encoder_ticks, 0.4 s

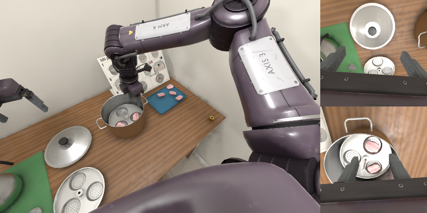R joints 115 13 -117 84 -71 26 50, 529 -51 186, 0 0 -100, -94 -35 -1, 59. L joints 143 40 -144 92 -75 37 128, 516 323 282, 0 0 -100, 0 -100 0, 110. Torso joints 769. Base. Camera 128 -25 623, 58 -22 -79, -36 -93 0
3359,2196,712,3007,1244,2346,2613,59,3673,2503,412,3092,1199,2470,3507,110,769,0,0,2048

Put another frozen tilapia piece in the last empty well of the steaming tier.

3323,2346,706,2994,1201,2292,2816,59,3674,2504,411,3092,1199,2469,3506,110,769,0,0,2048
